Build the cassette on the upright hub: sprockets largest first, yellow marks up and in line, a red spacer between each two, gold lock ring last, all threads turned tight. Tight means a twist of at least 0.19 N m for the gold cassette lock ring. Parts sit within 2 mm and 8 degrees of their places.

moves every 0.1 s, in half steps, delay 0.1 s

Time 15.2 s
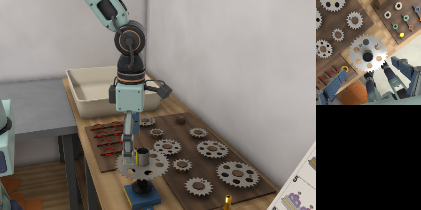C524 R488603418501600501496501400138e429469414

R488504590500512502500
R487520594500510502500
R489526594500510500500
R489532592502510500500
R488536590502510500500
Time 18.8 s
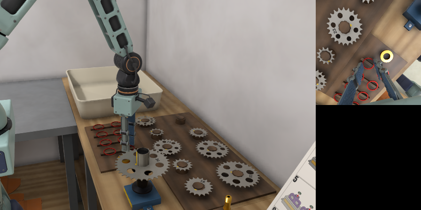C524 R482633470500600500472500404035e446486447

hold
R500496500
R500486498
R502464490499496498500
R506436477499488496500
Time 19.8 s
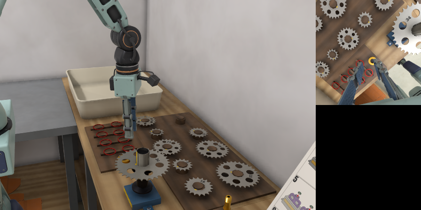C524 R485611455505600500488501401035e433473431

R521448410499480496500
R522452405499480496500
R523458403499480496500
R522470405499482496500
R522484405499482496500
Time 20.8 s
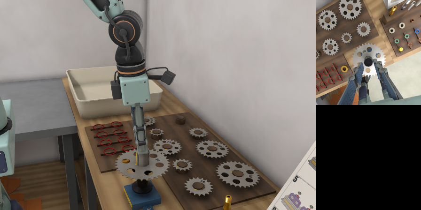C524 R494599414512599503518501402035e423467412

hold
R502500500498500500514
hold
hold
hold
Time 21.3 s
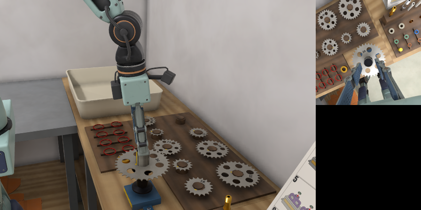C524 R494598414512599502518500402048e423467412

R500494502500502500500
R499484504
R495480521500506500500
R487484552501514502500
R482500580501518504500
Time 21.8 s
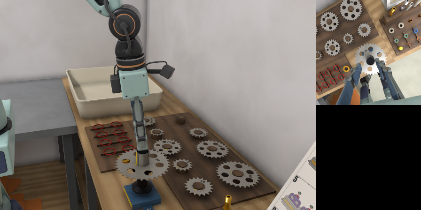C524 R494595418512599502514500401049e421466413

R481518592499518506500
R478532594499518506500
R479538592501520504500
R479544590501520504500
R480550588501520504500
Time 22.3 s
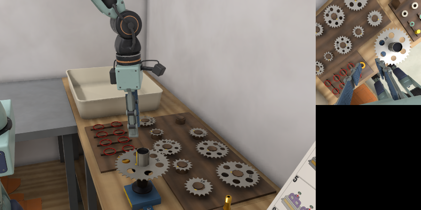C524 R488601441508600499497500400049e425468421

R483556584503520505500
R482560580503520505500
R483568574503522505500
R486578564503520505500
R491572545503516505500
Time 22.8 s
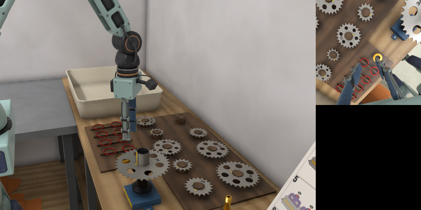C524 R483620466502600499476499403049e437476437

R496554526503512503500
R498534510502508500500
R500514502
hold
hold
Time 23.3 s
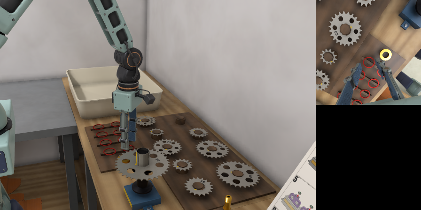C524 R482630471500600499468499405049e444484446

hold
hold
R499506498502496500500
R499512498502492500500
R500516498
R500516500
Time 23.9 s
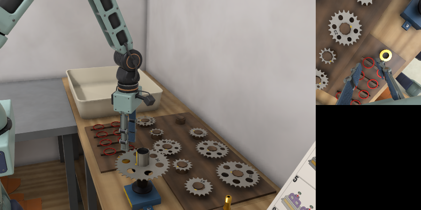C524 R482632470500600500471500404049e445485445

hold
R500502500
hold
hold
R500500500500500500486
hold
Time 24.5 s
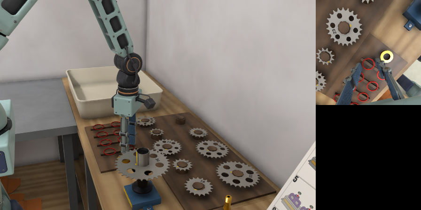C524 R482634470500600500471500404049e447486446

hold
hold
hold
hold
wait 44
R500498500
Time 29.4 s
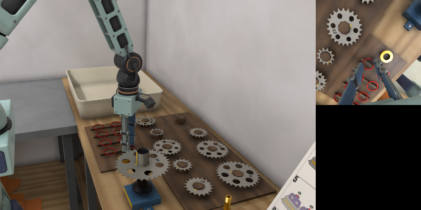C524 R482633470500600500471500404035e446486446

R500486500500498500500
R501466486499494498500
R507444463499488496500
R513432441499484496500
R519426426499482496500
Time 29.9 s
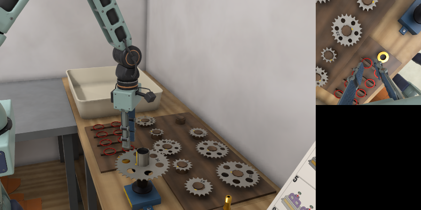C524 R482628468501600500474500403035e442481442

R518430422499482496500
R518434420499480496500
R520434414497480495500
R520438414497482495500
R521442410499480496500
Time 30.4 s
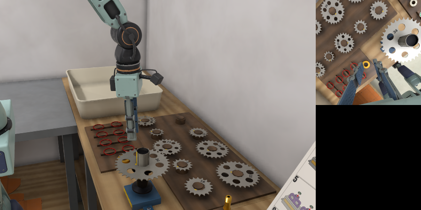C524 R488607445507600501494501400035e429470423

R522448406499480496500
R522464406499482496500
R523482409499482496500
R518504430499484498500
R510522461499490498500
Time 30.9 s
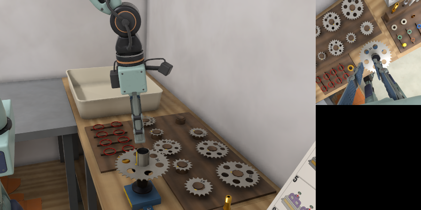C524 R493595420511599503512501401035e420466413

R503524488499494498500
hold
hold
hold
hold
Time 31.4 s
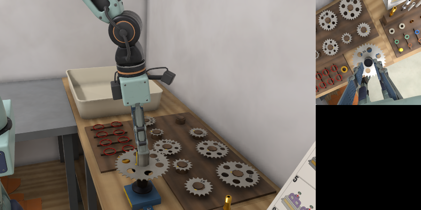C524 R495598414512599503518501402035e423467412

R500500500500500500514
hold
hold
hold
hold
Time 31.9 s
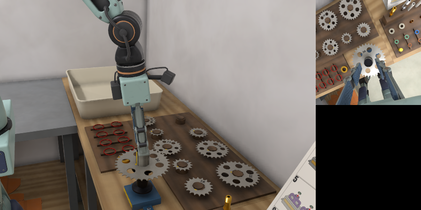C524 R495598414512599503518501402049e423467412

hold
R500494502500502500500
R499484504
R497480522500506502500
R489486553499512504500
R482500580499516504500
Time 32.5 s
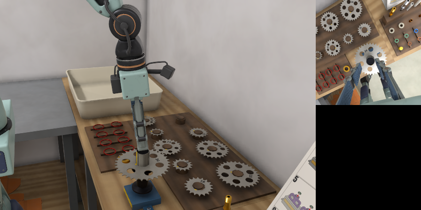C524 R494595418512599502514501401049e421466412

R478516594499518506500
R478532595499518506500
R480540594501518504500
R479546592503520505500
R479550590501520504500
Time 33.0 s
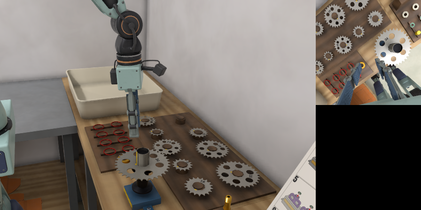C524 R488602443507600500497500400049e425468420

R482556586500518506500
R481562582503518505500
R483568574503520505500
R485576566503520505500
R490574549503516503500
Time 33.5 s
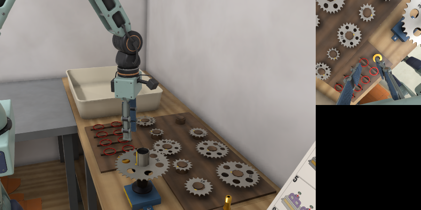C524 R484617464502600499481499402049e437476436

R494556525503512503500
R498534508
R500512502502502500500
R500502500
hold
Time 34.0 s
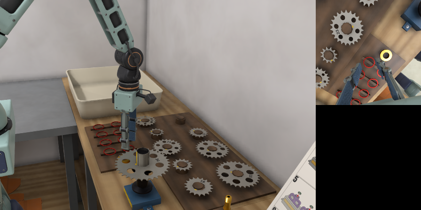C524 R482630471500600500471500404049e445484445

hold
R499508498
R499514496
R499518496
R500514500
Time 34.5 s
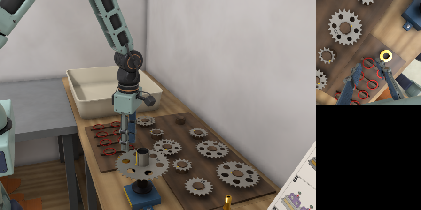C524 R482632470500600500471500404049e446485445

R500508500
hold
hold
R500500500
R500500500500500500486
hold
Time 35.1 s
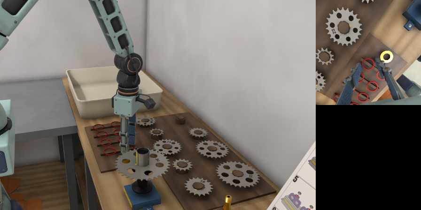C524 R482634470500600500471500404049e447486446

hold
hold
hold
hold
R500498500
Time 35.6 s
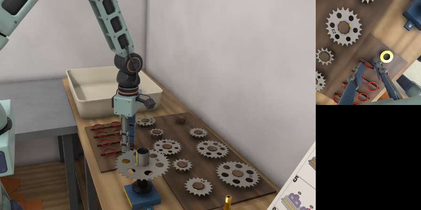C524 R482634470500600500471500404035e447486446

R500490500
R501476496500498498500
R506454475499492498500
R510434451499486496500e471454445
R515428434499482496500
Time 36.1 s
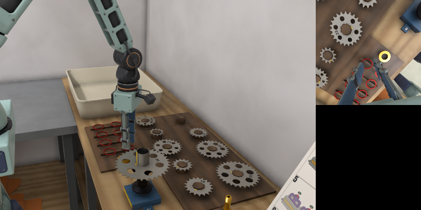C524 R482628468501600500474500403035e444483443

R517428424499480496500
R518432420499480496500
R519432416499480496500
R519438416497480495500
R522440413497482495500
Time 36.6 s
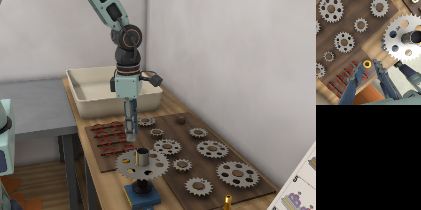C524 R487608447506600501492501400035e432470424

R521444408499482496500
R522452406499480496500
R521474408499480496500
R521494417499482496500
R514514446499488498500
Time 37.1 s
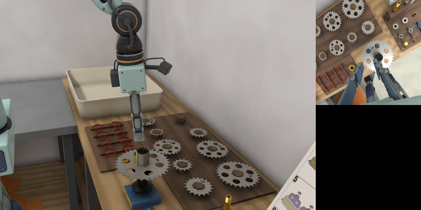C524 R493595422511599502511501401035e421465413

R506524477499492498500
R501518494
R500506500498500500500
hold
hold
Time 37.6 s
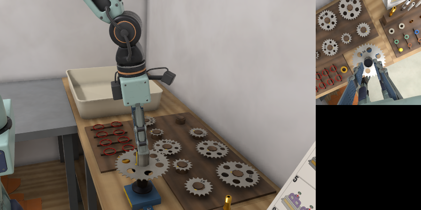C524 R495599414512599502518500402035e424466411

R500500500500500500514
hold
hold
hold
R500498500
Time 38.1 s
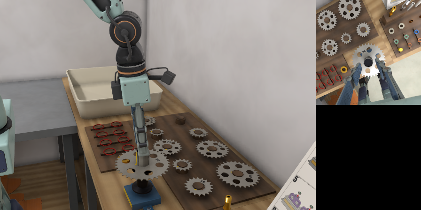C524 R495599414512599502518500402049e424466411

R500488502500502500500
R498480510500504500500
R492482539500510502500
R484490570499516504500
R481508590499518506500
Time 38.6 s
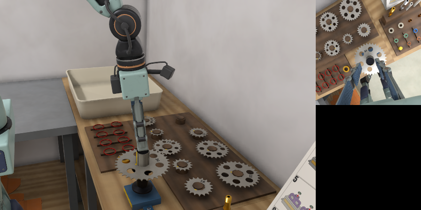C524 R494596416512599502515500401049e421466412

R478524595499520506500
R478536595501522504500
R479542592501522504500
R479548590503522505500
R482552588503522505500
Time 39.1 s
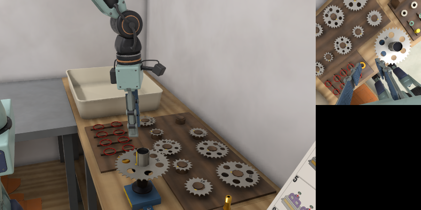C524 R488602444507600498494499400049e427468421

R480560586503522505500
R481566582503522505500
R484572570503522505500
R487576559503520503500
R493564535503514503500
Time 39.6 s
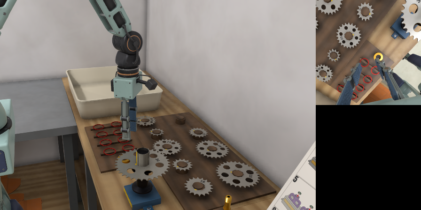C524 R483618465502600498475499403049e440478438

R496546516503510503500
R499522504502506500500
hold
hold
hold
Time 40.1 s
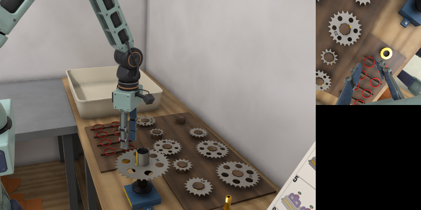C524 R482630472500600499465499406049e446484445

R500506498502496500500
R499512496502492500500
R499516496500494500500
R500514500
R500510500
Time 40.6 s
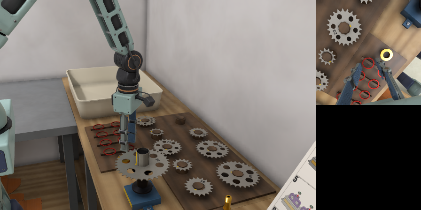C524 R481632471500600500468500405049e447485445

hold
hold
hold
R500500500500500500486
hold
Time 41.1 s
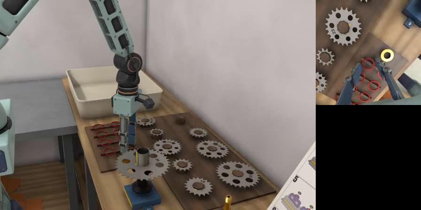C524 R481634471500600500468500405049e448486445

hold
hold
R500498500
R500488500
R501474494500498500500
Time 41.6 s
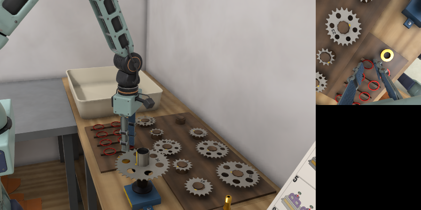C524 R481634471500600500468500405035e448486445

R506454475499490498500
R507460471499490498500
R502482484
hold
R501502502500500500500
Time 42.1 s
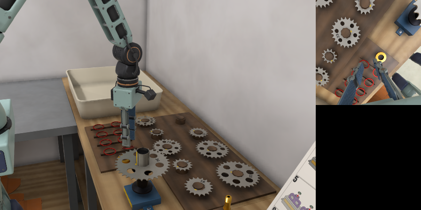C524 R482626466501600500473500404035e444481440

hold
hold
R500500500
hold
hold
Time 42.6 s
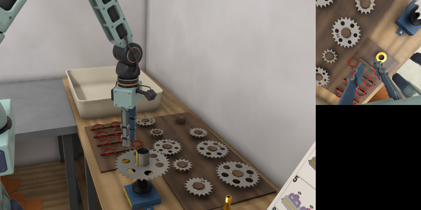C524 R483626467501600500473500404035e444481440

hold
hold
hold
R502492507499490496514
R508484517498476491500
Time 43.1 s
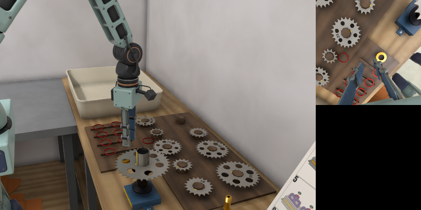C524 R483626467502600500474500403035e444481440

R516484533497460487500
R525490550499448481500
R527504556502442478500
R524516551503444478500
R514522533504456484500
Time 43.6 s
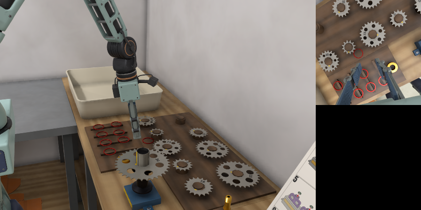C524 R487623477515599502513500401049e440480444

R506522516502470490500
R502514507501484494500
R500506502
hold
hold
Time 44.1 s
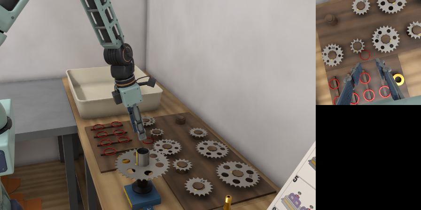C524 R489628482522597509537500407049e441483448

R509490504500488500500
R520482511500472500500
R538490522500458500500
R548502529500448500500
R537510524502458500500
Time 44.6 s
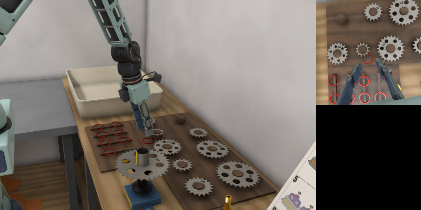C524 R495626485520597514559499419049e446483442

R518512511502476500500
hold
hold
hold
R500502500
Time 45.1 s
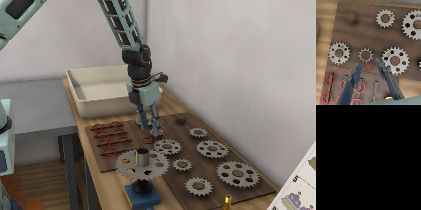C524 R499627488517597517571500430049e454487436

hold
R496506501
R492510500500498500500
R494518499
R500526500
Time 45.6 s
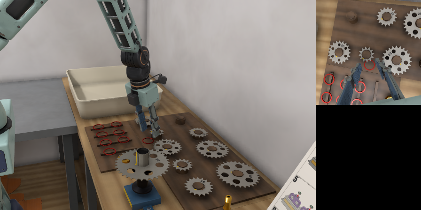C524 R498629488517597518571500430049e455488437

R502530500
R500528502
R500516500
hold
hold
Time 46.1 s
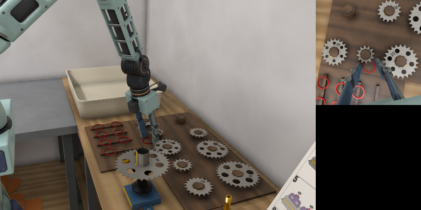C524 R498635488517597518571500430049e457492441

hold
R500502500
R500504500
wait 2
R500504500500500500490
R500504500500500500490
R500504500500500500490
R500504500500500500490
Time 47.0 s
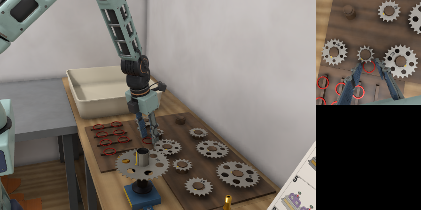C524 R498635488517597518571500430043e457492441

R500504500500500500494
hold
hold
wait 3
R500494500
R499478498
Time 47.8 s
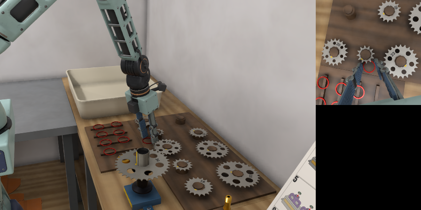C524 R498635488517597518571500430040e457492441

R498452491500502500500
R499430479500504498500
R499428454503506497500
R498436434503506497500
R497444421502506499500
